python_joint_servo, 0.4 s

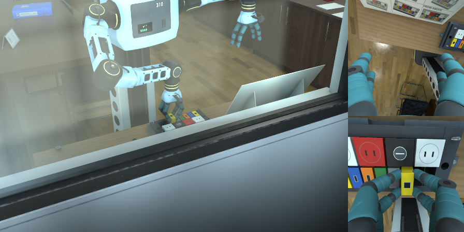R joints 58 23 -103 114 -127 82 16, 276 -25 65, -1 -3 -100, -15 -99 3, 14, tips 18 -12 130, 19 18 131, -19 16 131, -19 -14 130. L joints 118 98 -103 133 -83 103 -54, 322 361 337, 0 0 -100, 0 -100 0, 112, tips 19 66 131, 19 -66 131, -19 -66 131, -19 66 131. Torso joints 788. Base. Camera 1537 -896 966, -71 49 -51, 59 81 -3
right.servo_j([1.020, 0.401, -1.797, 1.983, -2.214, 1.428, 0.278])
right.gripper.move(0.014)
right.move_thumb(0.018, -0.012, 0.130)
right.move_index(0.019, 0.018, 0.131)
right.move_middle(-0.019, 0.016, 0.131)
right.move_ring(-0.019, -0.014, 0.130)
left.servo_j([2.051, 1.705, -1.794, 2.315, -1.442, 1.798, -0.941])
left.gripper.move(0.112)
left.move_thumb(0.019, 0.066, 0.131)
left.move_index(0.019, -0.066, 0.131)
left.move_middle(-0.019, -0.066, 0.131)
left.move_ring(-0.019, 0.066, 0.131)
torso.move(0.788)
base.move(0.000, 0.000, 0.000)

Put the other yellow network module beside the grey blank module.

right.servo_j([1.017, 0.402, -1.800, 1.980, -2.219, 1.423, 0.278])
right.gripper.move(0.010)
right.move_thumb(0.018, -0.013, 0.130)
right.move_index(0.019, 0.019, 0.131)
right.move_middle(-0.019, 0.017, 0.131)
right.move_ring(-0.019, -0.016, 0.130)
